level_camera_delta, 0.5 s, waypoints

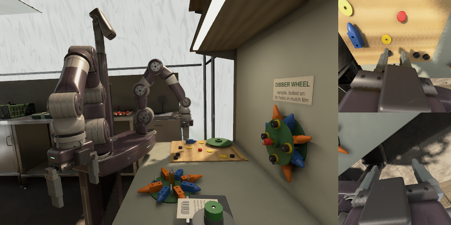R -255 256 408, 1 100 -1, -43 0 -91, 94. L 94 314 1014, -1 100 -2, -29 -2 -96, 35. Base. Camera 403, -1 15 99, 100 4 0

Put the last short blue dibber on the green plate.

R500500500500500500500 L547526615502470500500 B500500500
